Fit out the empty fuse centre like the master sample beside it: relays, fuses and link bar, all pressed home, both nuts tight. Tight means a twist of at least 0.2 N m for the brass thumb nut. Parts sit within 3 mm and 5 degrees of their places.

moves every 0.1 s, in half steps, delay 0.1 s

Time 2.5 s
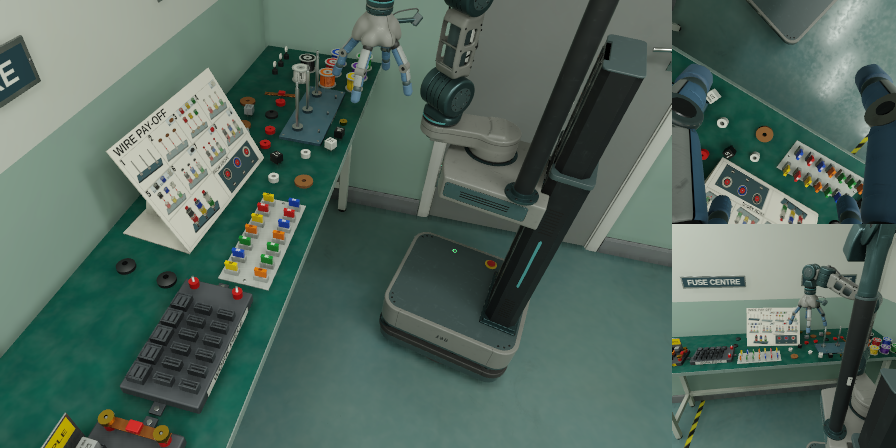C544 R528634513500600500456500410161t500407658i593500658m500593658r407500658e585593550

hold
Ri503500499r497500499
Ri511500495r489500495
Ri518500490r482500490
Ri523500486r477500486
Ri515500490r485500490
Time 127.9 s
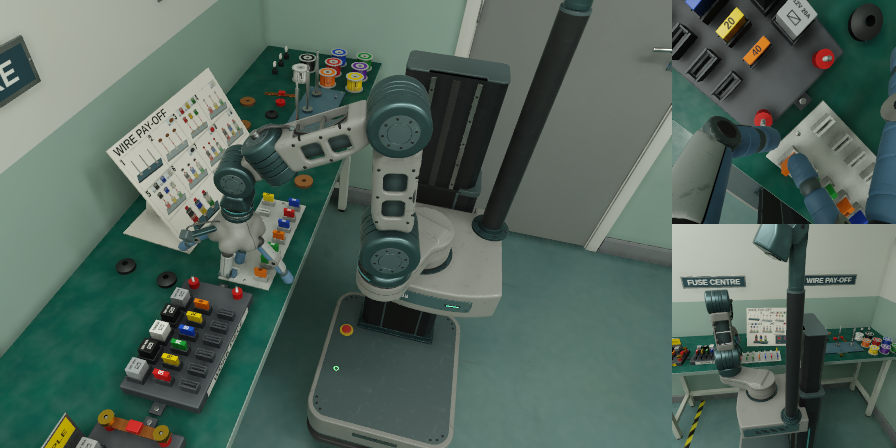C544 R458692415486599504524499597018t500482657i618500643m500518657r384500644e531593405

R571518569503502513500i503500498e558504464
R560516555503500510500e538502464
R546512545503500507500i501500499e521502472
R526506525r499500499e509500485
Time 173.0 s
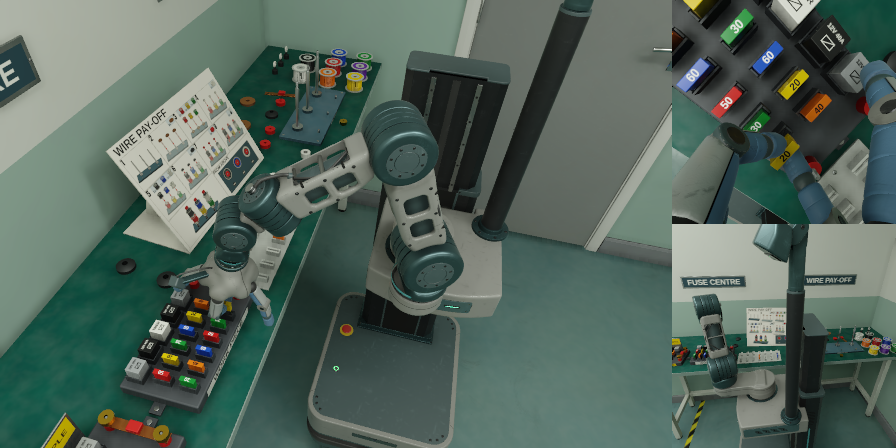C544 R453699393479597510525495597001t500490656i597500656m500510657r403500656e527597393

hold
R500508500
hold
hold
R500514500
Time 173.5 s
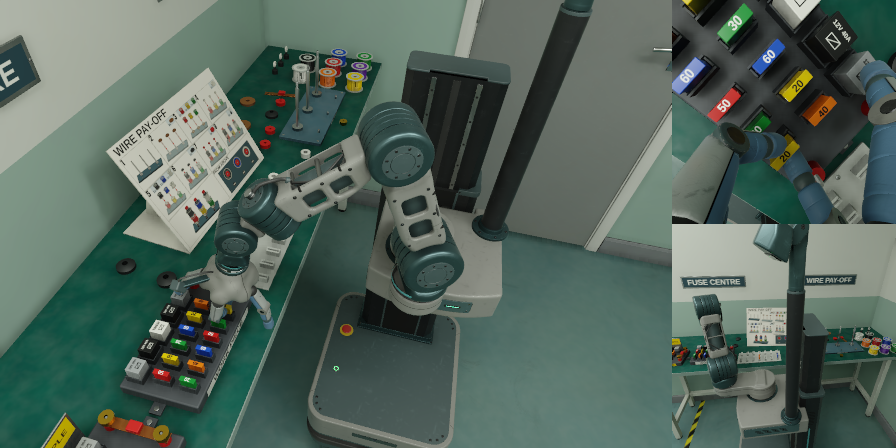C544 R452701393479597510525495597001t500490655i597500656m500510656r403500656e526598393

R500520500
R502524499
R500524500
Rt500529478m500457460
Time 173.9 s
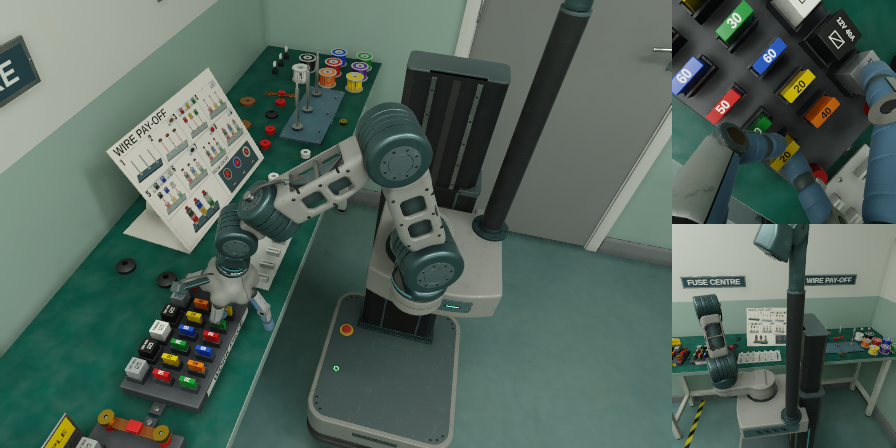C544 R452702393478597510525496597000t500490655i597500656m500510656r403500656e525598393

hold
hold
R500510500t500515491m500475483
R500500500t500499500m500499500
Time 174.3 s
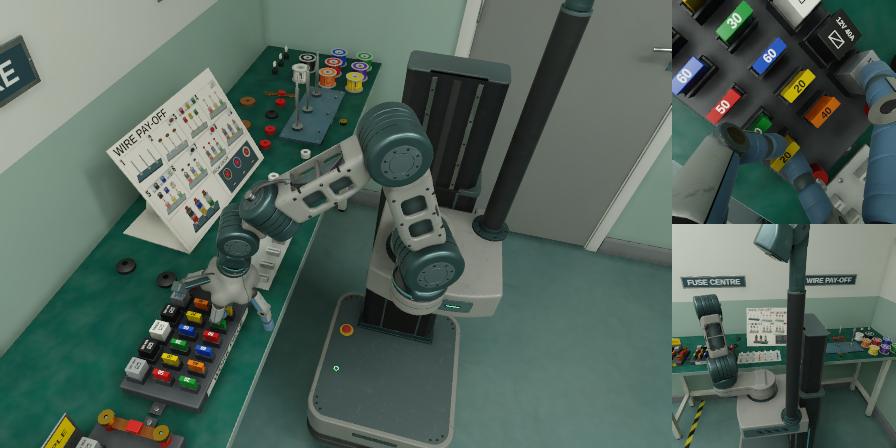C544 R452702393478597509525496597000t500491655i597500656m500510656r403500656e525598393

R500498500t500498500m500502500
R500492500t500500499m500501500
R503458500t500499499m500502499
R511424504t500496500i502500499m500504499r498500499
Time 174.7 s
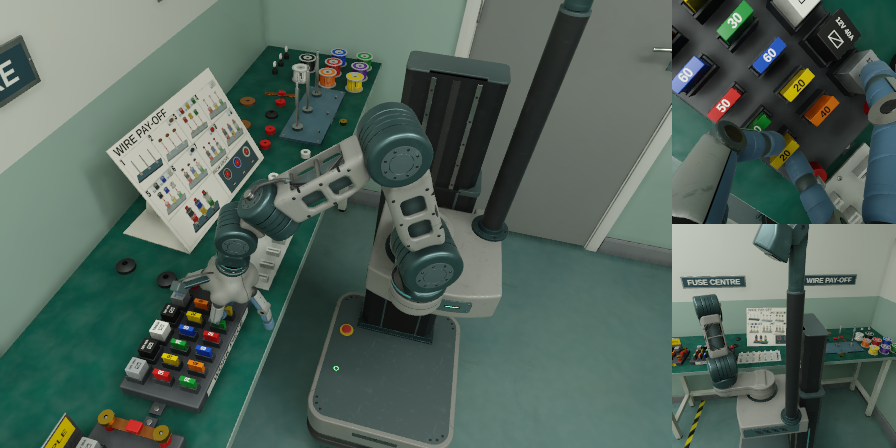C544 R453701393479597510525496597007t500488656i597500656m500513657r403500656e526598393

R539426517t500488501i513500493m500511500r487500493
R564458528t500489502i515500492r485500492
R556506524i519500488r481500489
R533538515i516500489r487500491
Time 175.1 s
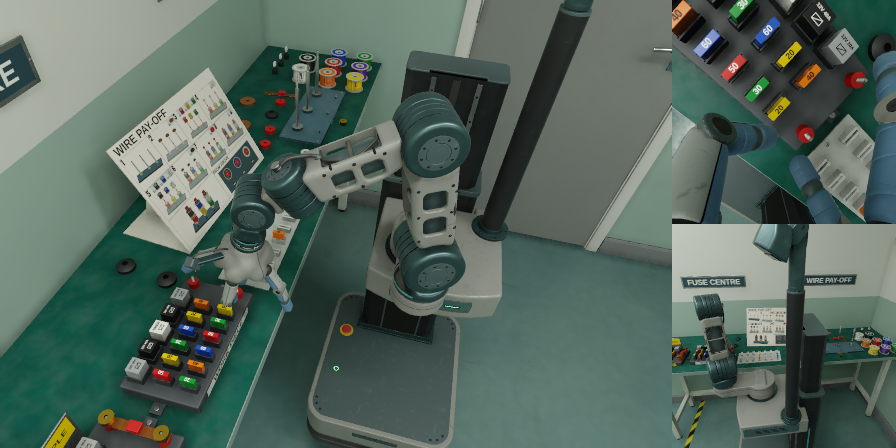C544 R461689397478597510525496597026t500477656i609500650m500522657r391500650e539595395

R511536504t500499501i511500491r488500491
Ri507500494r493500494
hold
Ri502500498
